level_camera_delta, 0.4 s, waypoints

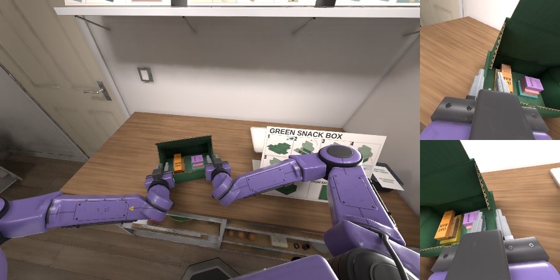R 11 503 399, -19 37 91, 98 6 18, 28. L -203 504 353, -21 38 90, 97 -5 25, 28. Base. Head -12 44. Camera 607, 0 69 72, 100 0 0

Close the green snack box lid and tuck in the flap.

R519492475488494488500 L494492469484506506500 B500500500
